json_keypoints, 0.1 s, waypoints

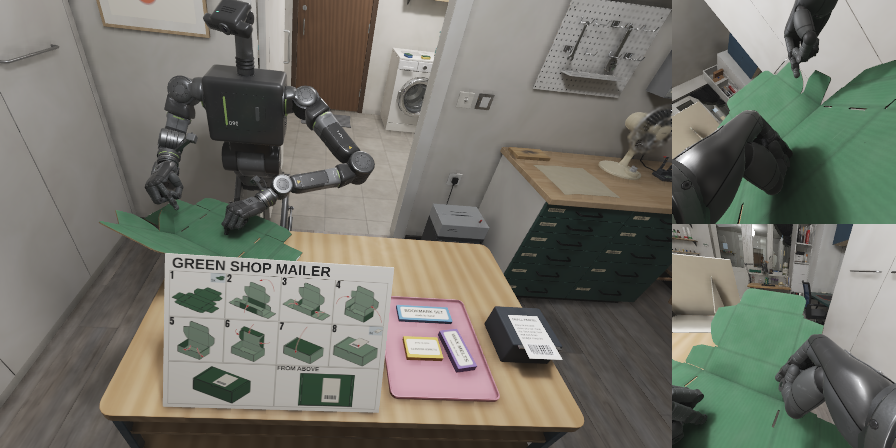R 504 -126 960, 44 43 -79, 87 -41 26, 0, tips 21 44 80, 18 47 124, 6 44 74, -10 40 66, -22 39 59. L 499 16 872, 40 -41 -82, -57 59 -58, 0, tips 21 -44 81, 17 -46 124, 6 -44 74, -10 -40 67, -22 -38 59. Base. Camera 1321 271 1564, -79 8 -61, 2 99 10
{"right": {"points": [450.8, -177.8, 1054.6, 494.8, -122.0, 957.4, 512.3, -130.2, 962.6], "thumb": [20.9, 44.2, 80.1], "index": [17.6, 46.5, 124.1], "middle": [6.4, 43.6, 74.4], "ring": [-9.8, 40.1, 66.3], "little": [-22.4, 38.8, 59.3]}, "left": {"points": [450.8, 64.8, 970.2, 493.6, 21.4, 866.4, 505.0, 9.7, 877.9], "thumb": [21.1, -44.0, 80.6], "index": [17.4, -46.3, 124.0], "middle": [6.1, -43.8, 74.3], "ring": [-9.8, -39.9, 66.6], "little": [-22.1, -38.3, 59.4]}, "base": [0.0, 0.0, 0.000]}

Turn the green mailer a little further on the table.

{"right": {"points": [446.8, -176.5, 1052.6, 488.3, -120.2, 954.5, 506.2, -127.2, 960.1], "thumb": [21.0, 44.3, 79.6], "index": [17.4, 47.8, 125.0], "middle": [6.2, 43.1, 74.3], "ring": [-9.6, 40.1, 66.1]}, "left": {"points": [451.3, 64.0, 960.0, 492.5, 22.8, 854.7, 504.2, 11.0, 865.8], "thumb": [20.6, -43.9, 80.6], "index": [19.5, -35.7, 119.2], "middle": [5.7, -43.7, 74.0], "ring": [-9.6, -39.6, 67.1], "little": [-22.1, -38.4, 59.4]}, "base": [-0.3, 0.1, 0.000]}
